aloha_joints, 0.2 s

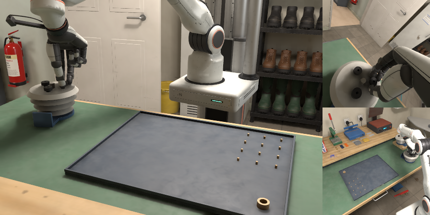R joints 17 40 66 -70 125 92, 590 -279 942, 1 -1 -100, -88 -47 0, 20, tips 19 41 176, 35 83 178, 9 82 178, -15 61 79, -31 60 72. Torso joints 440. Base. Camera 1359 528 1263, -81 -46 -36, -50 87 0
[0.300, 0.697, 1.144, -1.224, 2.189, 1.601, 0.15, 0.019, 0.041, 0.176, 0.035, 0.083, 0.178, 0.009, 0.082, 0.178, -0.015, 0.061, 0.079, -0.031, 0.060, 0.072, 0.440, 0.000, 0.000, 0.000]

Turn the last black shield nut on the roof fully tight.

[0.300, 0.697, 1.144, -1.225, 2.190, 1.601, 0.28, 0.021, 0.033, 0.176, 0.034, 0.095, 0.178, 0.009, 0.094, 0.178, -0.014, 0.057, 0.084, -0.031, 0.058, 0.076, 0.440, 0.000, 0.000, 0.000]
